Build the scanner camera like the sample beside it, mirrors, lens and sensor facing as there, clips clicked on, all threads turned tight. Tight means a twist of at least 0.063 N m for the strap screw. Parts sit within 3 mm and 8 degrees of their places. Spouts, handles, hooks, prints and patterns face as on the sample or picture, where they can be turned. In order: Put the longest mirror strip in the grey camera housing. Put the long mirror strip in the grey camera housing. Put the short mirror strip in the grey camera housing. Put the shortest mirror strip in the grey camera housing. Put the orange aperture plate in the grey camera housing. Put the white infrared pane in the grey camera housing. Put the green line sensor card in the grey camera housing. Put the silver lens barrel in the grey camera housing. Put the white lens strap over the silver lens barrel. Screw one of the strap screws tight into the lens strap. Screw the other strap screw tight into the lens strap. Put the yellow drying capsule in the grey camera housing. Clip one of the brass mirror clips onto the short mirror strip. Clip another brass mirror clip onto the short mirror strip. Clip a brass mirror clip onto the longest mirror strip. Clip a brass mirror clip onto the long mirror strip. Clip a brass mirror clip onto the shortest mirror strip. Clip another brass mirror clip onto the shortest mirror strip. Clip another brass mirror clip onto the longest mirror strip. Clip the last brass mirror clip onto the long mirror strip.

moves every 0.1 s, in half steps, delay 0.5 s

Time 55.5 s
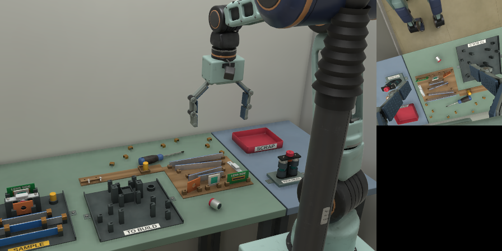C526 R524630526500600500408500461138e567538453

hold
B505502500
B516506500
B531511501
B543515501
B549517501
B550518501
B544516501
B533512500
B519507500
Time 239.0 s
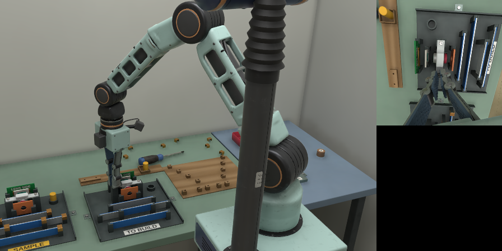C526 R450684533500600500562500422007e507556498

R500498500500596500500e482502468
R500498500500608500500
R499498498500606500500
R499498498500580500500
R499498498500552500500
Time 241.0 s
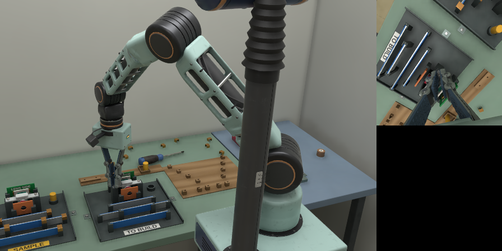C526 R450684533501600500407501538007e493560479

R500500500500532500500
R500500500500566500500
R500500500500578500500
R500500500500580500500e483512473
R500500500500578500500
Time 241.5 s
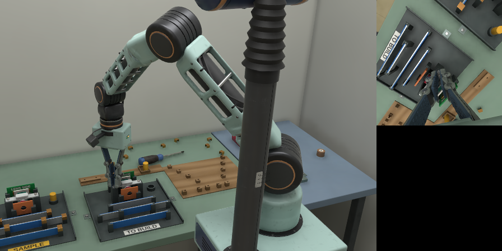C526 R450684533501600500404501526007e494560480

R500500500500578500500
R500500500500578500500
R500500500502576499500
R500500500502558499500
R500500500500536500500
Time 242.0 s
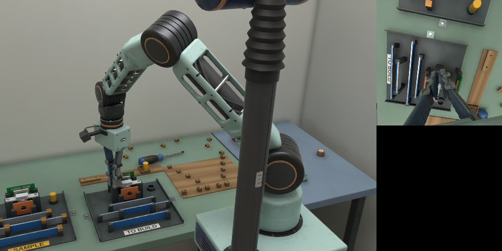C526 R450684533501600499431501572007e491562476

R500500500500528500500
R500500500500526500500
R500500500500526500500
R500500500500526500500
R500500500500526500500
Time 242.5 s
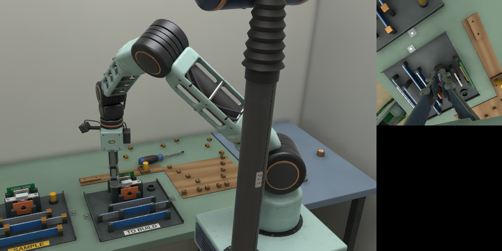C526 R450684533501600500492500600007e487565470

R500500500500526500500e493508488
R500500500500492500500
hold
hold
hold
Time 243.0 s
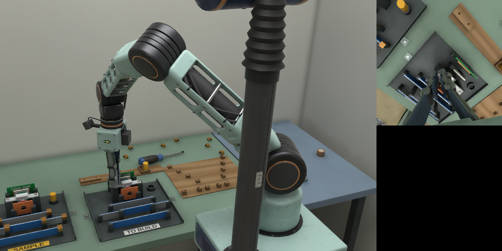C526 R450684533501600500517500599007e486566469

hold
R500500500500542500500
R500500500500584500500
R500500500500598500500
R500500500500590500500
R500500500500558500500
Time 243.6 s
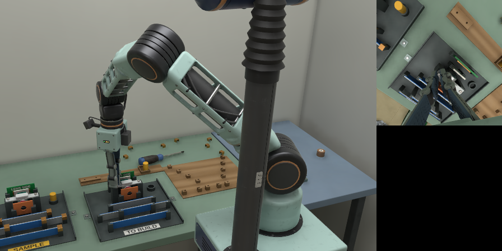C526 R450684533500600500518500598007e485567468

R500500500502522499500
hold
R500500500500500500500
R500500500500500500510
R500500500500500500505
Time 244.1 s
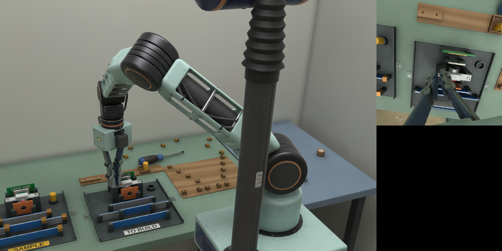C526 R450683533500600499575501567007e482571464

hold
hold
hold
hold
hold
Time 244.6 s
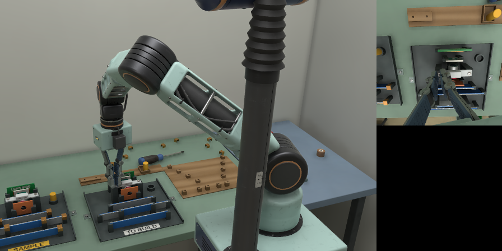C526 R450683533500600500581500559010e482571463

hold
R500498500
R500488500
R501474502500498500519
R507472515
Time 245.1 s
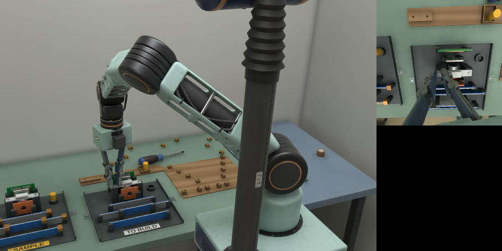C526 R450683533500600500581500559013e482571463

R513478531500494500500
R524486558500490500500
R533492581500486500500
R540498599500482500500
R543504605500480500500
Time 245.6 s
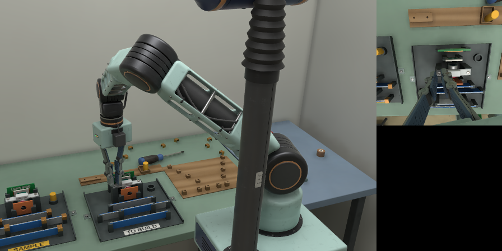C526 R450681533500600500580500559012e483570463

R544508604500480500500
R541512596500482500500
R536514584501486502500
R528516565501488502500
R517516543e498522533
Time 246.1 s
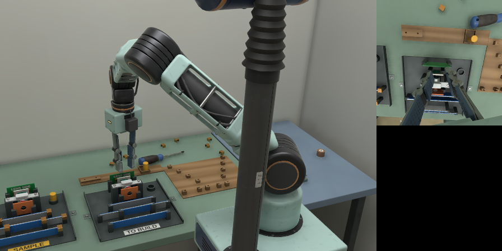C526 R457677550500600500574500568031e483570476

R510516525503496500500
R505510512
hold
R499500498500500500500
R499500498
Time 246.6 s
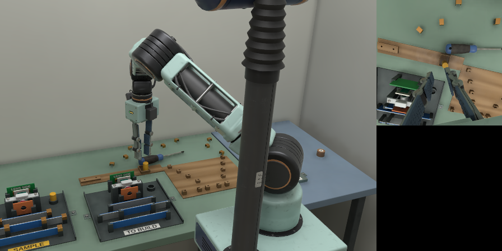C526 R468681575500600499562501578031e485576497

hold
R500502500
R500510500
R500520500
R500526500
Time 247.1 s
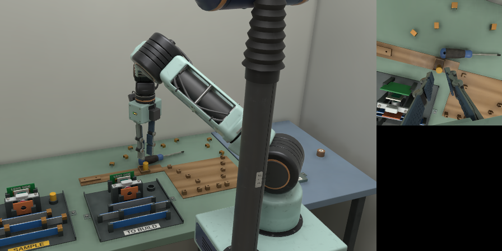C526 R469683578500600500561500580031e484579499

R500526500
R500520500
R500516500
R500514500
R500512500
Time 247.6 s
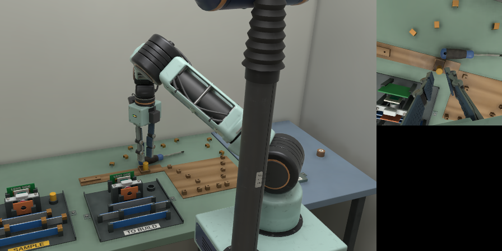C526 R469686578500600500561500580031e484580500

R500512500
R500512500
hold
hold
R500500500500500500469
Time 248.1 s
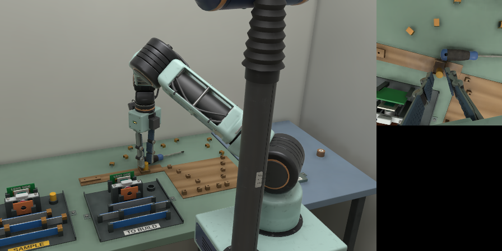C526 R469691578500600500560500580031e483582501

hold
hold
hold
hold
hold
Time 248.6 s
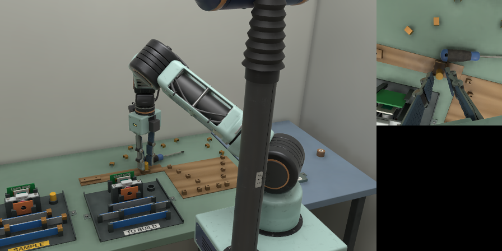C526 R469693578500600500561500580031e482583501

hold
hold
R502482499
R503466495500496500500
R507460474500486500500
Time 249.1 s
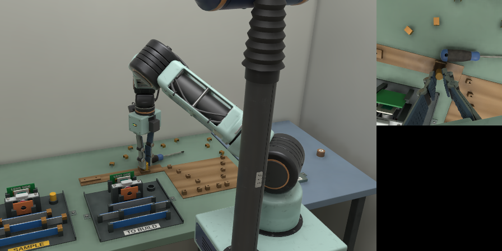C526 R469693578500600500561500580017e482583501

R512466449500472500500
R517478423500458500500
R521492410499450498500
R521504415499452498500e519456448
R518512428499460498500e517470460
R512518451499474498500e511484478
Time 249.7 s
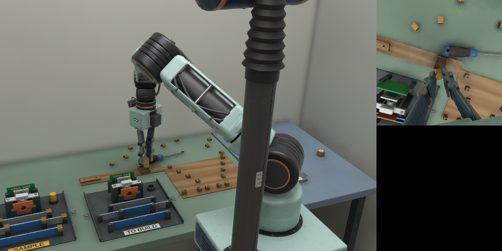C526 R470686574500600500554500584017e484578498

R507518474499486498500e503494495
R503514487
R500504497500498500500
hold
hold
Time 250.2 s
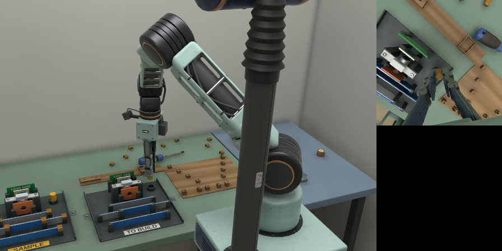C526 R475686553500600500517500599017e490564485

R500502500
R500506500
R501510502
R501512502
R500510500
R500510500
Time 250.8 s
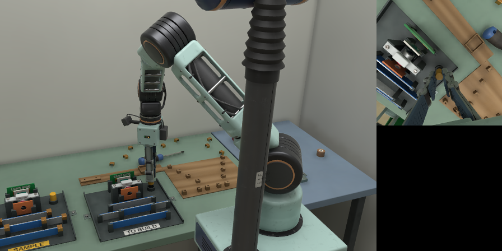C526 R476688551501600500512500599017e491564484

R500510500
R500512500
R500512500
R500508500
hold
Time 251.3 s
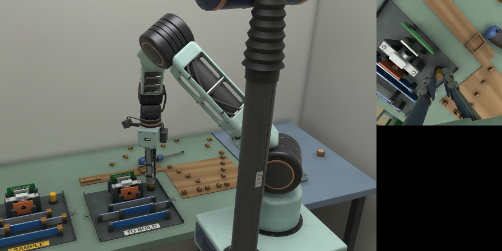C526 R476690551501600500512500599017e490565485

hold
R500500500500500500510
hold
hold
hold
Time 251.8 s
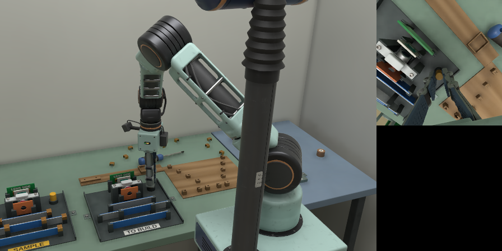C526 R476693551501600500512500599017e489566486

R500496500
R500482500
R498464501
R495452504500496500500
R489448512500486500500
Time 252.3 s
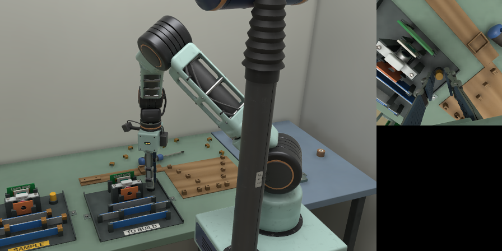C526 R476693551501600500512500599027e489566486

R476456525500470500500
R461466540500452500500
R447482552499434498500
R439494561500424500500
R434504565500420500500
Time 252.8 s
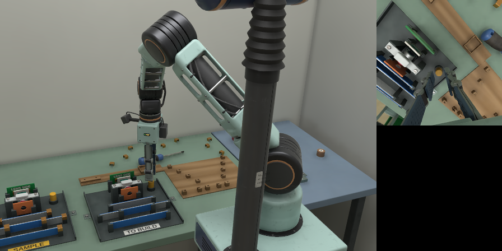C526 R475685551500600500510500600027e491563484

R434512565501420502500e480552561
R433518566500420503500
R436522564500422503500
R442524558501428502500
R448524551501438502500
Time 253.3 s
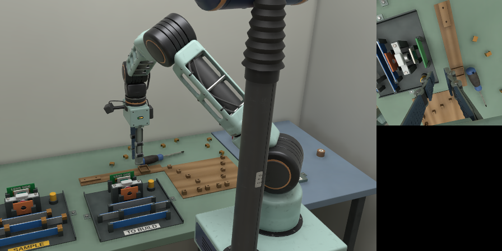C526 R462679564501600500456501590027e491566492

R458522540501450502500
R467522532501460502500
R478520521501474502500
R487516513501486502500
R494508505500494503500
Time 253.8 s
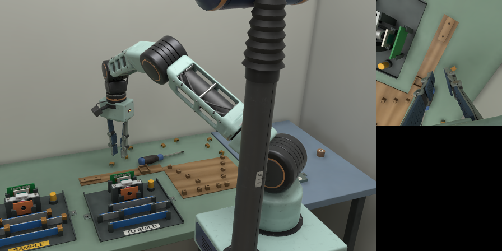C526 R445684581502600499407502538027e487583510

hold
R500500500501500502500
hold
hold
R501512502
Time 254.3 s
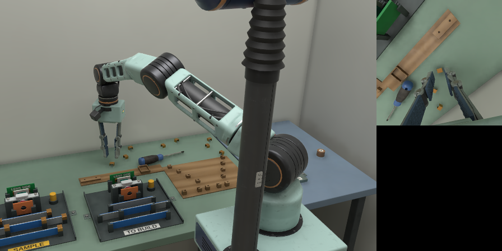C526 R439689588502600500401502511027e487596519

R501522502
R500528500500502500500
R500526500
R500522500
R500516500
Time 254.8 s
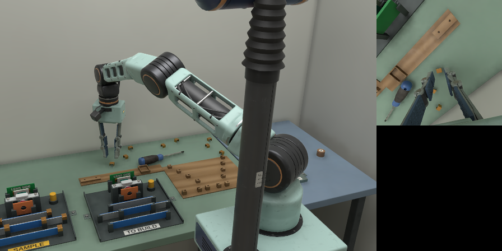C526 R439690588501600500401501511027e487595519

R500512500
R500510500
R500506500
hold
R500500500500500500473
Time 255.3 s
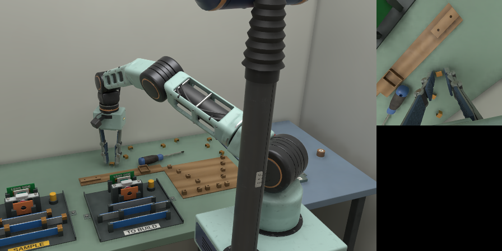C526 R439696588501600500401501512027e486598519

hold
hold
hold
hold
hold
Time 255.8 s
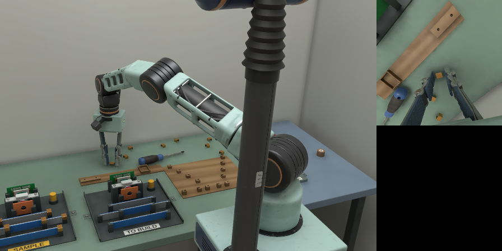C526 R439698588501600500401501512027e486599520

hold
hold
R505484496500502500500
R511464485500506500500
R525446464500518500500
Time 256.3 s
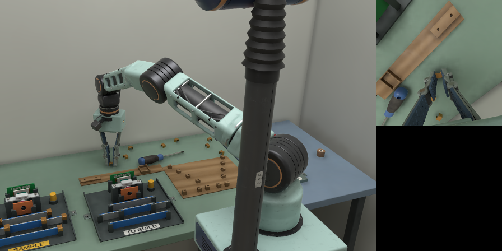C526 R439698588501600500401501512014e486599520

R540442438500532500500
R555442419499542498500e511400419
R564446405499548498500
R568456400499552498500
R574464395497556497500
R574472392497556497500
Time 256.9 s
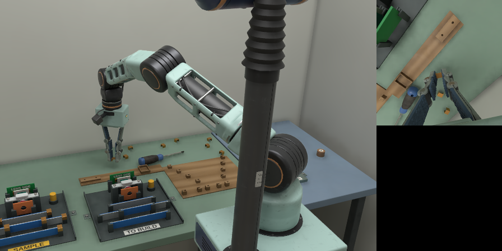C526 R443690582500600501402500521014e487590515

R573482393497554497500
R569498399497554497500
R566514407499550498500
R549532428499538498500e515484459
R535544448499528498500
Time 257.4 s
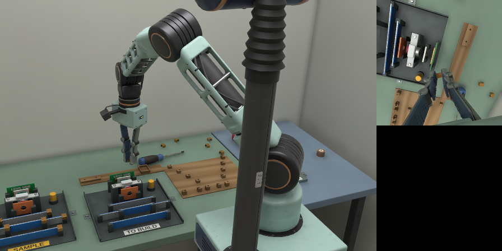C526 R461677556500600501423499564014e494563491

R520544473499514498500
R508536488499506498500
R503518497
R500506500
hold
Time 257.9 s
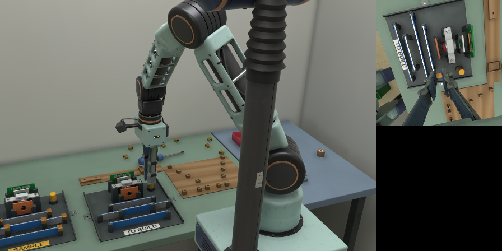C526 R477680532500600501457499590014e505550474

hold
hold
hold
R500504500
R500510500
R500512500
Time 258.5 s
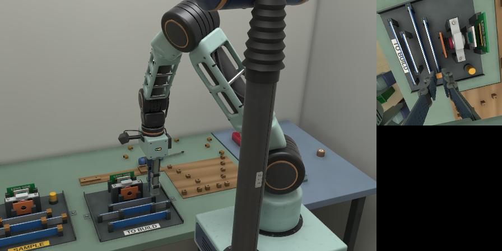C526 R479687529501600500461500592014e502552474

R500512500
R500510500
R500510500
R500510500
R500510500
R500508500
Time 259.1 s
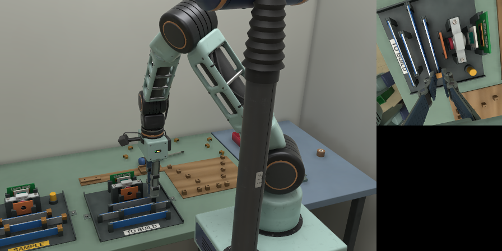C526 R479688529501600500461500592014e501553475

hold
hold
R500508500
R500512500
R500514500
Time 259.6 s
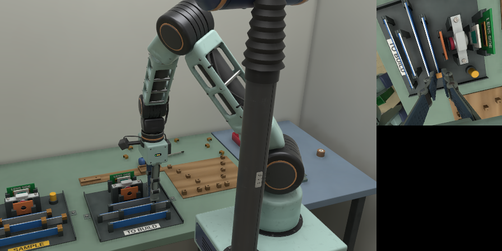C526 R479691529501600500461500592014e500554476

R500518500
hold
R500516500
R500508500
R500502500
R500500500
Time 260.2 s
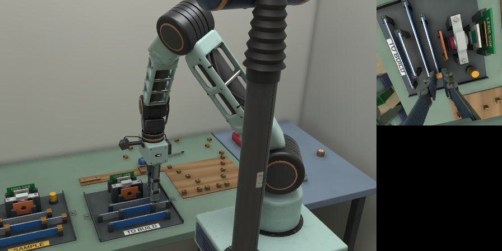C526 R479691529500600500461500592014e499555477

hold
hold
R500500500500500500510
R500500500500500500507
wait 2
R500490500
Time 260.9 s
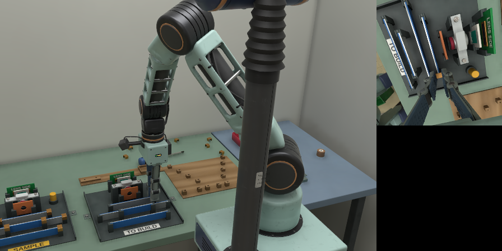C526 R479691529501600500461500592014e500554476

R500474500
R500460500
R498448501
R495448512500498500506
R489460530500496500500
